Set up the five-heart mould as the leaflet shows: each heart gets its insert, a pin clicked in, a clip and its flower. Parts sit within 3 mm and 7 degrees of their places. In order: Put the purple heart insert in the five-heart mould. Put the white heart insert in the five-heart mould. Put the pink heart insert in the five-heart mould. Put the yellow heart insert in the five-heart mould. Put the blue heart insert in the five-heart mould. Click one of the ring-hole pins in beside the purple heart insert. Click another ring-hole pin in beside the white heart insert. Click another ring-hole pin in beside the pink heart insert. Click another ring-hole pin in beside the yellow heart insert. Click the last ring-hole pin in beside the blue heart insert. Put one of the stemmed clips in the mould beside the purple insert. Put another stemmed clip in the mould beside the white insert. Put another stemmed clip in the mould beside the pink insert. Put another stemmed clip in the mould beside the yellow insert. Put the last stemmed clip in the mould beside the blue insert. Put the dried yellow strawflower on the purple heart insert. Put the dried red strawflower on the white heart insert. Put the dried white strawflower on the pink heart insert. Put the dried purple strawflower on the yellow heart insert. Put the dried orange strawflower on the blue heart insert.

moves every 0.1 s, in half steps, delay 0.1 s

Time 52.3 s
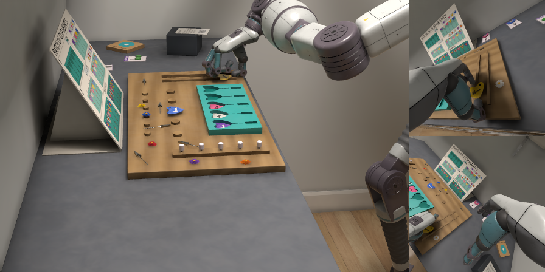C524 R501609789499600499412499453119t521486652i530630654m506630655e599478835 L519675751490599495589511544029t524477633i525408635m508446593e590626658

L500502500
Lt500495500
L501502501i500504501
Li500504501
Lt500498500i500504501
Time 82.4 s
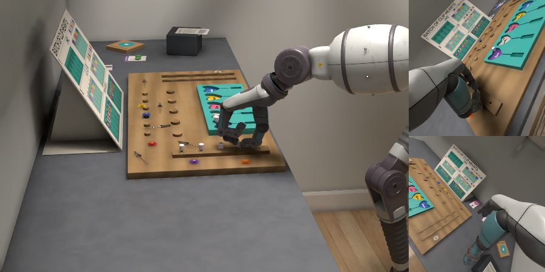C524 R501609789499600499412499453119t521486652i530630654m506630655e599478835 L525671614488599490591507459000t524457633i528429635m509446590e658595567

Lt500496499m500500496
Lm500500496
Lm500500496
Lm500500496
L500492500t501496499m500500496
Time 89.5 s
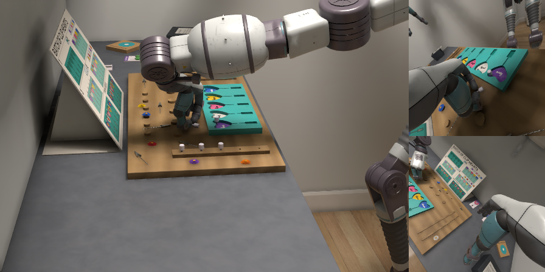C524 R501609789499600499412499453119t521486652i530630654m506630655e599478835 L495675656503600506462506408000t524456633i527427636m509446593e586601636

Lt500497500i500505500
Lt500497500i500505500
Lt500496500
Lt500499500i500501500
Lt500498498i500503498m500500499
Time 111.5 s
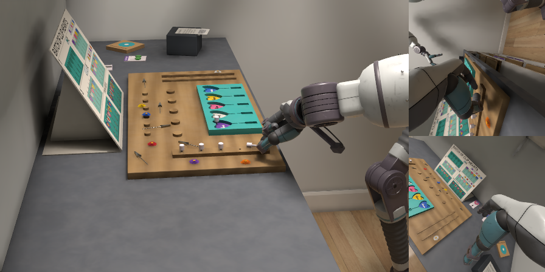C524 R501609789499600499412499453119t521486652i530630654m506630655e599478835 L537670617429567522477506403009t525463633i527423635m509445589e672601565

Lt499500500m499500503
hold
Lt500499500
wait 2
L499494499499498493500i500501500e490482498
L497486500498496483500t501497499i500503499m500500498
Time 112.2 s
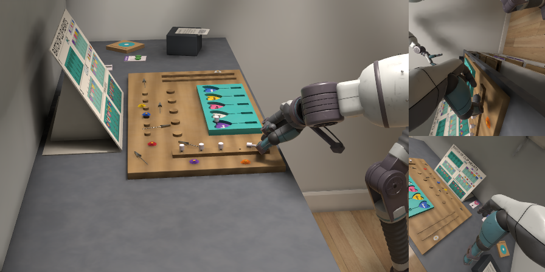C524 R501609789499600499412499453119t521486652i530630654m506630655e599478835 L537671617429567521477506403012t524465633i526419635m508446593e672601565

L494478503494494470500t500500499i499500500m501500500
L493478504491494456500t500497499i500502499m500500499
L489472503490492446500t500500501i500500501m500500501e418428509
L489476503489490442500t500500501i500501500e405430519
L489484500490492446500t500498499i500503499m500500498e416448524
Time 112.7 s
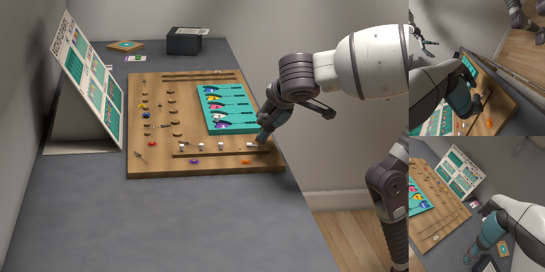C524 R501609789500600500412499453119t521486652i530630654m506630655e599478835 L537665617457589513486507401009t524463633i526421635m508446592e660588565

L492496500493494455500t500501500i500499500m500500501e424468528
L494504500497494467500t500501500i500499500m500500501
L494502500498496480500i500498501
hold
hold
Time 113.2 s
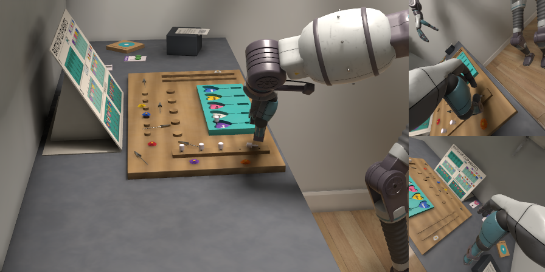C524 R501609789499600500412499453119t521486652i530630654m506630655e599478835 L536665617486599508493507400010t524463633i526420635m508446593e642580571

hold
hold
L497502500500502492500t500501500i500499500
L493502498499506482500
L483502497495510469500
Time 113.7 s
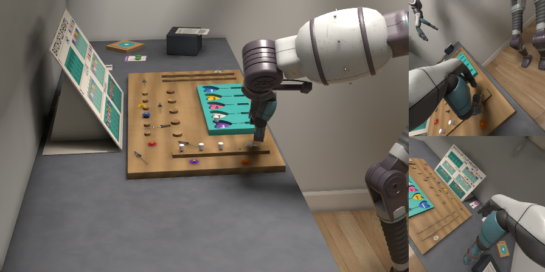C524 R501609789499600499412499453119t521486652i530630654m506630655e599478835 L536665617491599508492507401011t524464633i526420635m508446593e641580572

L478502494494514456500e392496569
L473502495492516450500e376512590
L473502495490516449500e375534607
L477506497489514450500e385542617
L482510498490514457500e397540624
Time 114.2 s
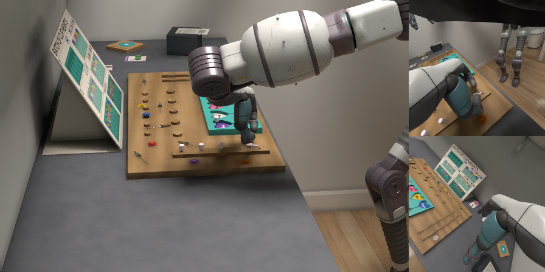C524 R501609789499600500412499453119t521486652i530630654m506630655e599478835 L532666615536593501482508402011t524464633i526419635m508446593e608586597

L487512498490512466500
L490508498491508476500
L496506501492506486500
hold
hold
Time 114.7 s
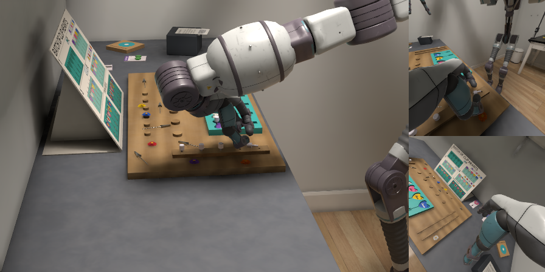C524 R501609790500600499412499453119t521486652i530630654m506630655e599478835 L530667614553585494477507403011t524464633i526419635m508446593e593594618

hold
hold
L499500501503500509500
L501500504506498521500
L504496504509496536500e570452390
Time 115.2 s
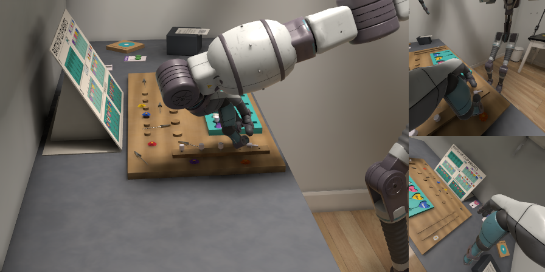C524 R500609790500600499412499453119t521486652i530630654m506630655e599478835 L530668615549587494476507403011t524464633i526419635m508446593e594593616

L507494507513496546500
L508494509514496550500
L507498510515494554500
L504496513515494554500e603492411
L504496507513496540500e580498439
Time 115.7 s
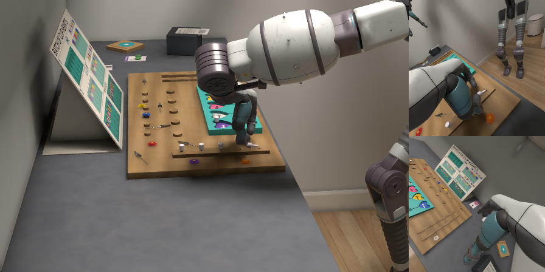C524 R501609789499600499412499453119t521486652i530630654m506630655e599478835 L530668617508600504477506403011t524464633i526419635m508446593e617584588

L501496504511498526500e549504465
hold
hold
L500500500501500501500
hold
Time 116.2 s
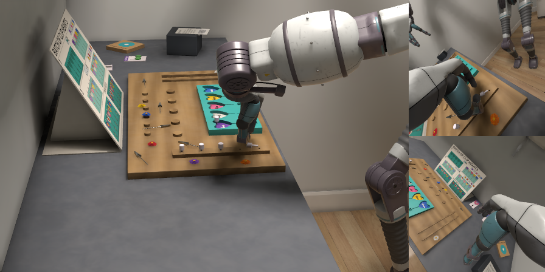C524 R501609789500600499412499453119t521486652i530630654m506630655e599478835 L529667619492599509477507403011t524464633i526419635m508446593e629584579

hold
L503510500
L504520499500498500500
L504524499
L504522499
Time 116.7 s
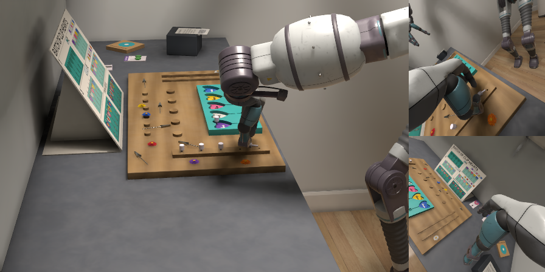C524 R501609789499600499412499453119t521486652i530630654m506630655e599478835 L530670618491599509477507403011t524464633i526419635m508446593e629585579

L501520499
L500514500
L500506500
hold
Lt500498500i500502500
Lt500495500i500505500
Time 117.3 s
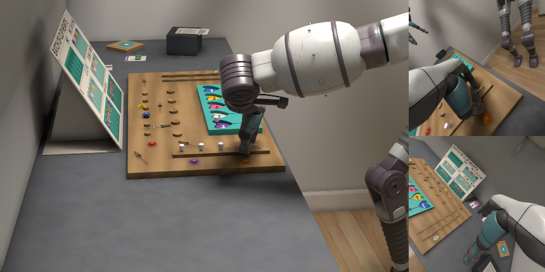C524 R501609789499600499412499453119t521486652i530630654m506630655e599478835 L530673618491599509477507403011t524464633i526419635m508446593e629588579

Li500505500
Li500505500
Lt500498500i501505500
Li501505500
Lt500497500i501505500
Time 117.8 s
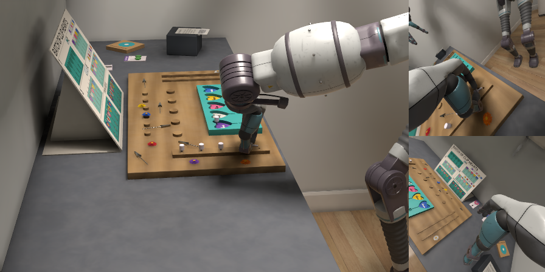C524 R501609789499600499412499453119t521486652i530630654m506630655e599478835 L530673618491599509477507403002t524459633i527427636m508446593e629588579

Lt500497500i500505500
Lt500496500i500505500
Lt500500499i500501499m500500499
L500502500t501498498i501503497m500500496
Lt501497498
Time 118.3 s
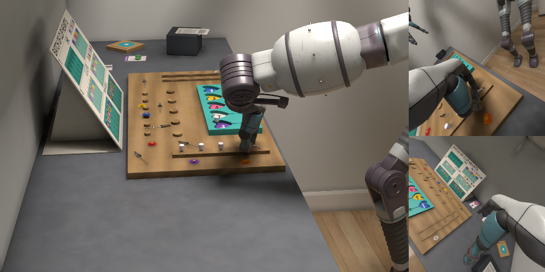C524 R501609789499600499412499453119t521486652i530630654m506630655e599478835 L531673618491599509477507403000t524458633i527431636m508446592e629588579

Lt501496499i501503499m500500496
Lt500496499i500504499m500500496
Lt500496499m500500496
Lt500496498m500500496
Li501504498m500500496
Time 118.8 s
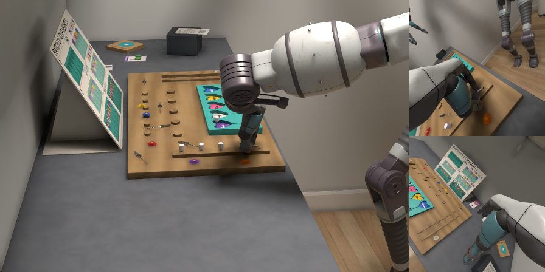C524 R501609789499600499412499453119t521486652i530630654m506630655e599478835 L531673618491599509477507403000t524457633i527431636m508445585e629588579

L500500500
L500492500t501496499m500500496
L500484500500498500500
L501476504500490500500e510482490
L503474509500482500500m500499499e523478484
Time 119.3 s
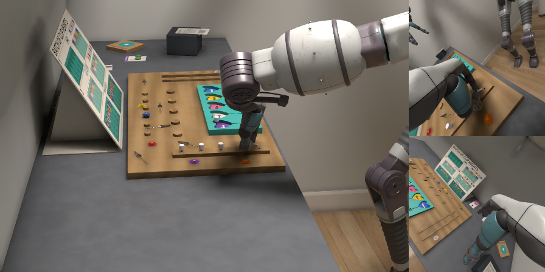C524 R501609789500600499412499453119t521486652i530630654m506630655e599478835 L531671618491599509479507402000t524457633i528431636m509445580e631586578

L507480516500466500500e540482473
L509494521500452500500e556488466
L512500524501442501500e565484464
L513498529500434503500e566474465
L513498532500432503500e557460471
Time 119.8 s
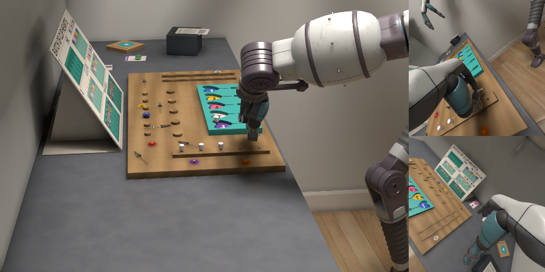C524 R501609789500600499412499453119t521486652i530630654m506630655e599478835 L532668623489599505514506401000t524457633i528431636m509444579e641582572

L513500532500434503500e539444480
L511504529500442503500e520432489
L508506523501452504500e499424501
L505512517503466503500e486444508
L504514510501480501500e490466507
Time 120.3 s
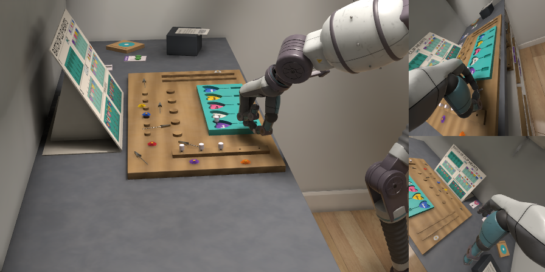C524 R501609790499600499412499453119t521486652i530630654m506630655e599478835 L535669631487599497567506426000t524457633i528431636m509444579e647563569

L504514504500490500500e494498503
L499506501e501510499
L501512499
L499510499
L500516500
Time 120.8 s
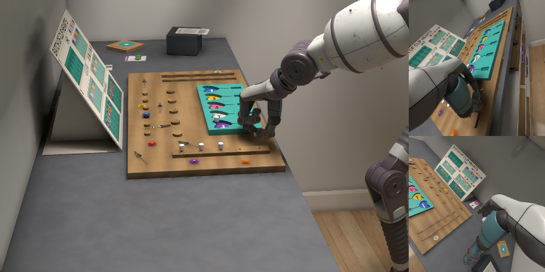C524 R501609789499600499412499453119t521486652i530630654m506630655e599478835 L535672631487599496572507431000t524457633i528431636m509444579e646563569

L500516500
L500512500
L500508500
L500504500
hold
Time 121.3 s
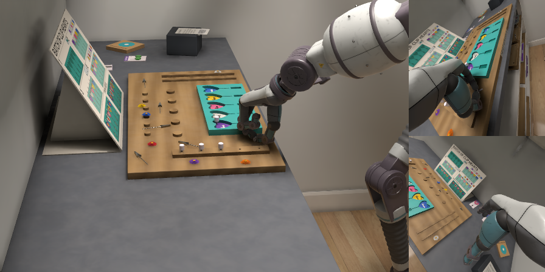C524 R501609789499600499412499453119t521486652i530630654m506630655e599478835 L535675631487599496572507431000t524457633i528431636m509444579e646565569

hold
Lt500497499i500503498
Lt500499500i500501500
Lt500501500i500499500
hold
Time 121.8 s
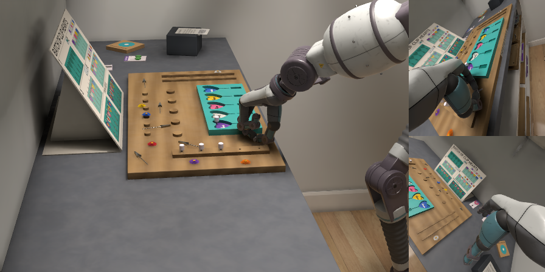C524 R501609789499600499412499453119t521486652i530630654m506630655e599478835 L535675631487599496572507431000t524457633i527431636m509444579e646566569

Lt500501500i500499500
Lt500502500i500499500
Lt501504500i500496500
Lt501508500i499490499m500501504
Lt500508500i498487499m500501508
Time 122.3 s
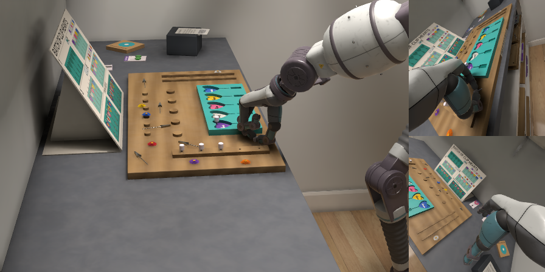C524 R501609789499600499412499453119t521486652i530630654m506630655e599478835 L535676631487599496572507431004t524460633i527427635m509444579e646566569

Lt500504500i499493500m500502509
Lt500500501m500500508
Lt500498500i500502500m500500506
L500498500
L500490500t500499500i500501500
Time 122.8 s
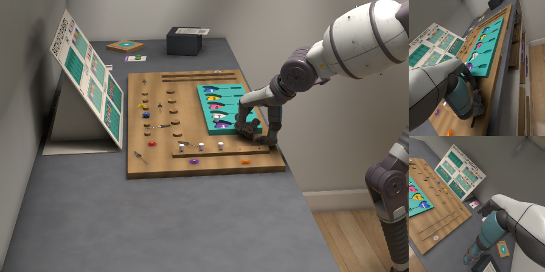C524 R501609789499600499412499453119t521486652i530630654m506630655e599478835 L535676631487599496572507431012t524465633i526419635m509446592e646566569

L500482500
L500476500
L500474500e503482500
L500476500
L500480500
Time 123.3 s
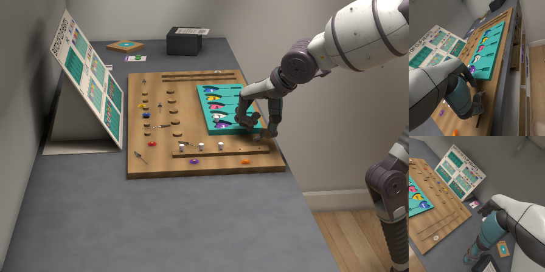C524 R501609789499600499412499453119t521486652i530630654m506630655e599478835 L535670631487599496572507431011t524464633i526419635m509446592e647563569

hold
L499496499
hold
L500500500
hold
L501500499507498493500
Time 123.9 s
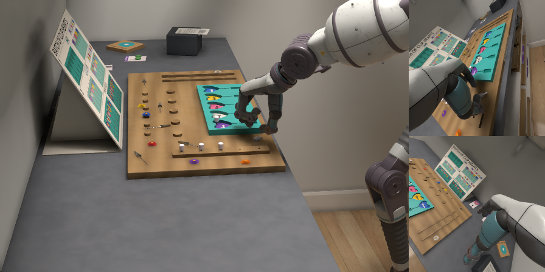C524 R501609789499600499412499453119t521486652i530630654m506630655e599478835 L535668631487599496572507431011t524464633i526419635m509446592e648562569

L503500494517496484500
L505502487535492470500
L506502486548488460500e509582497
L508506485552488459500e503576503
L506506489548490463500
